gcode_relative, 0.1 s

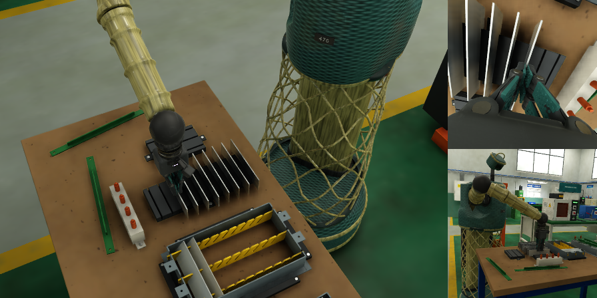R 732 -214 63, 0 0 -100, 81 -58 0, 2. Base. Camera 1397 290 1166, -58 -30 -76, -46 89 0

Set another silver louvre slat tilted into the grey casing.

G91 G1 X0.0 Y-0.3 Z9.6 A0.0 B0.0 C0.0 S0.1
